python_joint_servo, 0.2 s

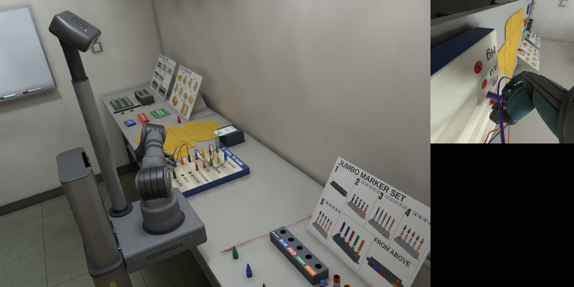R joints -69 71 24 67 -109 55 59, 272 564 65, 74 -19 -64, 25 97 0, 14, tips 14 21 91, 14 58 91, 6 37 61. Torso joints 587. Base. Camera -108 -1091 981, 31 84 -45, 90 -41 -14
arm.servo_j([-1.202, 1.243, 0.424, 1.173, -1.904, 0.965, 1.034])
arm.gripper.move(0.014)
arm.move_thumb(0.014, 0.021, 0.091)
arm.move_index(0.014, 0.058, 0.091)
arm.move_middle(0.006, 0.037, 0.061)
torso.move(0.587)
base.move(0.000, 0.000, 0.000)

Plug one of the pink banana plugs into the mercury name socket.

arm.servo_j([-1.209, 1.152, 0.466, 1.219, -1.836, 0.999, 0.980])
arm.move_thumb(0.014, 0.021, 0.090)
arm.move_middle(0.006, 0.037, 0.062)
